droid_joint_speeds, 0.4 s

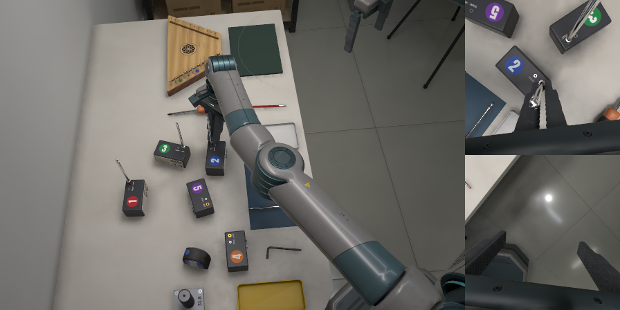R joints 98 39 -83 70 -88 103 -148, 721 -335 212, 0 0 -100, 0 -100 0, 128. L joints 92 4 -103 28 90 -93 -56, 815 191 72, -4 23 -97, 99 17 0, 9. Torso joints 628. Camera 228 550 1126, 41 -30 -86, -64 -77 -4

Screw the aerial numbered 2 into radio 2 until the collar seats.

[0.00, -0.01, 0.02, -0.02, -0.01, 0.02, -0.01, 0.00, 0.15, 0.46, -0.13, 1.06, -0.07, 0.42, -1.04, 1.00, -0.010]
